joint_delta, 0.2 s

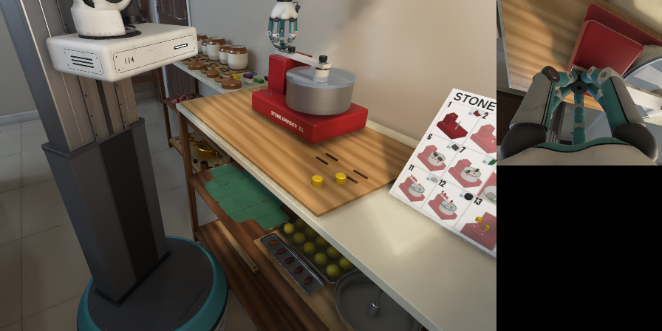R joints -73 48 72 0 60 135, 252 630 1107, 0 0 -100, 47 -88 0, 21, tips 0 -19 146, 18 -6 146, 11 15 146, -11 15 146, -18 -6 146. Torso joints 854. Base. Camera 755 -560 1347, -41 75 -53, 88 48 0

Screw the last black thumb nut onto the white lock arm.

R500502499501500769485t500514492i478509485m489481487r512482488l521504487 B500500500
